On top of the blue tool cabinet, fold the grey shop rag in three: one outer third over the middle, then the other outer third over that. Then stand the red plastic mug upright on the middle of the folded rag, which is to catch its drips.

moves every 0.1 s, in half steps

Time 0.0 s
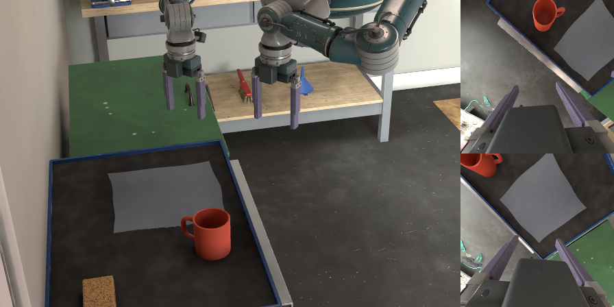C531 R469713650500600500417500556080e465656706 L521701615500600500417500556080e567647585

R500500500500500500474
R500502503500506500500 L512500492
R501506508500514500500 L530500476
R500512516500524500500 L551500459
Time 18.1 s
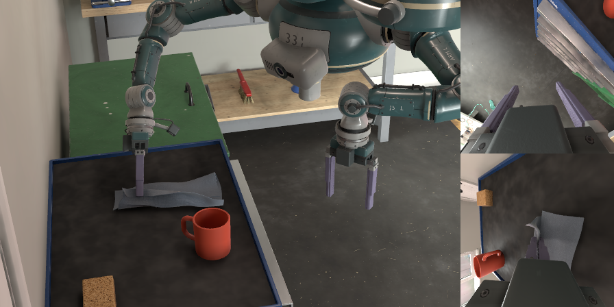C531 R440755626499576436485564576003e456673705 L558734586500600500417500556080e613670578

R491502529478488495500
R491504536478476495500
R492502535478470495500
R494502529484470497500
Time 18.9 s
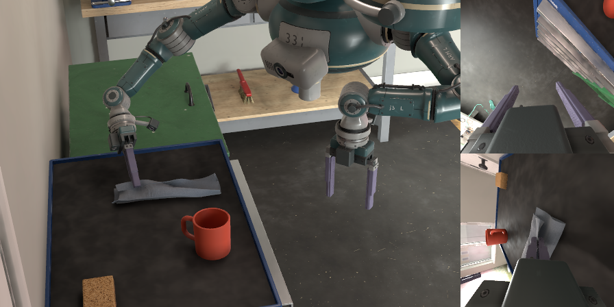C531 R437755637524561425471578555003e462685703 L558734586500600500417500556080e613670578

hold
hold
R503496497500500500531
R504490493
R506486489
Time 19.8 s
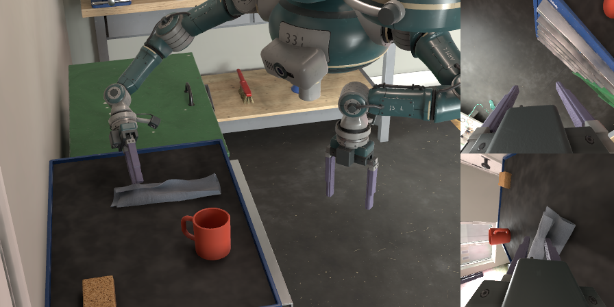C531 R439752635524561425471579554034e461683706 L558734586500600500417500556080e613670578

hold
hold
hold
R496494507507504504500
R494488513516510506500
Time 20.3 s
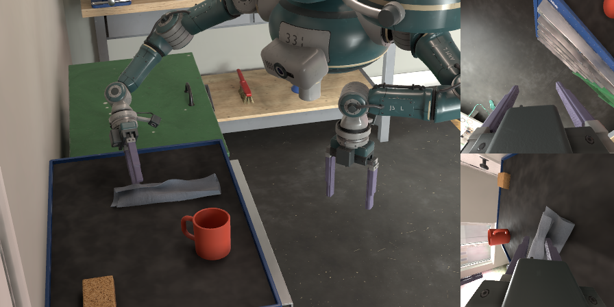C531 R438752636522564426471576558034e461682707 L558734586500600500417500556080e613670578

R493480518524514509500
R497474516528516510500
R509466505531514510500
R522460489532510505500
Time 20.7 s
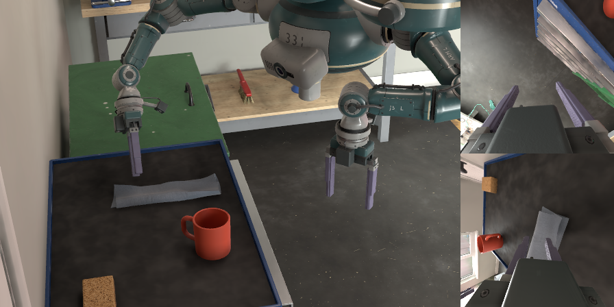C531 R439746638510579439472561574034e458669713 L558734586500600500417500556080e613670578

R533454473533508504500
R537452461536508504500
R544456450536508504500
R551460441536508504500
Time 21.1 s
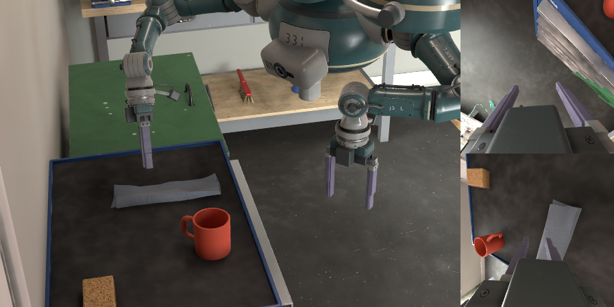C531 R448737629506591460475540588034e456667708 L558734586500600500417500556080e613670578

R560474433533508504500
R567488425529506503500
R571500424524504502500
R572504422522504502500
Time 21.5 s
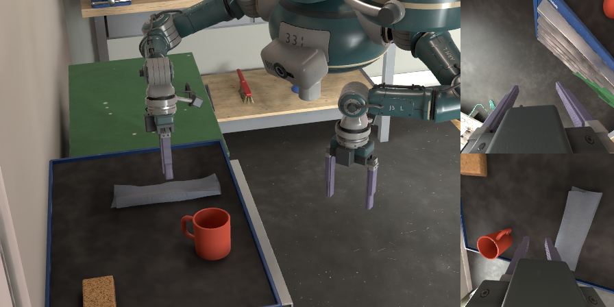C531 R461734614502598479478521595034e455676685 L558734586500600500417500556080e613670578

R573506420520504501500
R575506419520504501500
R571504424520502501500
R567502428517502501500
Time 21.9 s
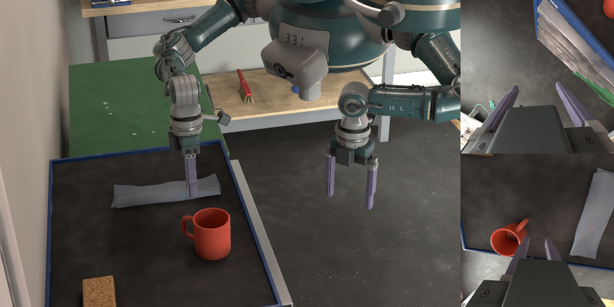C531 R475735598501600493480507598034e464678660 L558734586500600500417500556080e613670578

R555502439514502501500
R545502452512502502500
R526502472
R510500488
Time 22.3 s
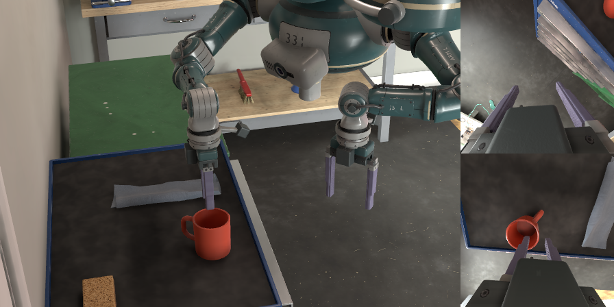C531 R483735590500600500481500598034e475676645 L558734586500600500417500556080e613670578

hold
hold
hold
R500516503501500498500
R499532504
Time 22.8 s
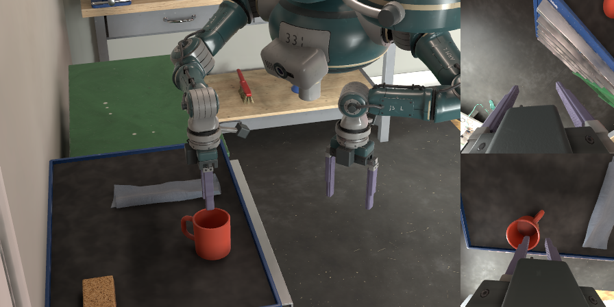C531 R483735590500600500481500598034e476676645 L558734586500600500417500556080e613670578

R499542504
R499542502
R500534500
R500524500
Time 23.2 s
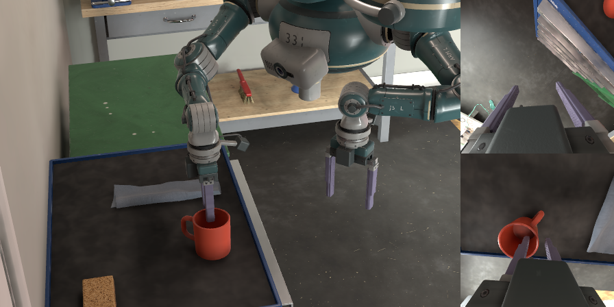C531 R483744590501600501481500598034e477679645 L558734586500600500417500556080e613670578

R500514500
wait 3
R500500500500500500494
hold
hold
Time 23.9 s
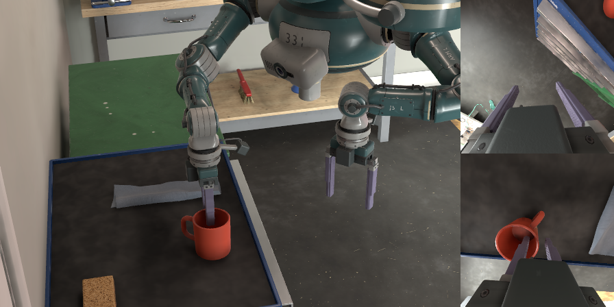C531 R483746590501600500481500598034e478680645 L558734586500600500417500556080e613670578

hold
R500500500500500500494
hold
R500500500500500500494
